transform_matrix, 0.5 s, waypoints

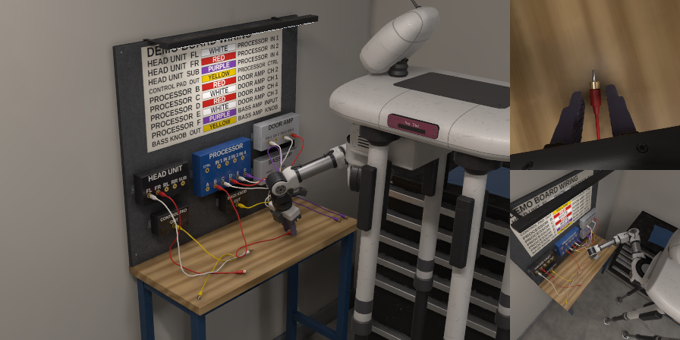R 641 -125 21, 5 -37 -93, -99 6 -8, 26. Camera -781 1483 1117, 65 -66 -38, -71 -71 0
matrix: -0.088 -0.995 0.053 0.641 -0.926 0.062 -0.372 -0.125 0.367 -0.082 -0.927 0.021; gripper: 0.026

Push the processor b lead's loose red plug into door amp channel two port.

matrix: -0.090 -0.994 0.058 0.642 -0.928 0.063 -0.368 -0.126 0.362 -0.087 -0.928 0.014
